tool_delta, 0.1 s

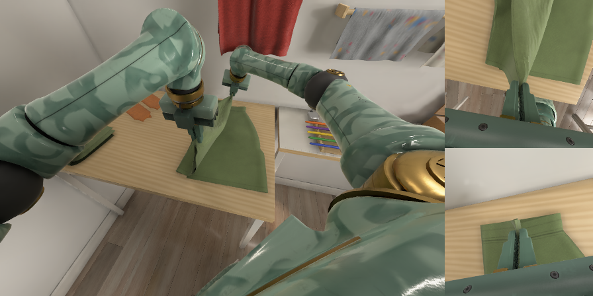R 50 366 677, -9 87 49, 98 17 -14, 4. L -66 276 280, 2 100 10, 97 0 -23, 4. Base. Head -34 49. Camera 1269, 0 75 66, 100 0 0

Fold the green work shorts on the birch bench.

R500485502500500500496 L499500499500500500496 B490492499 E500500
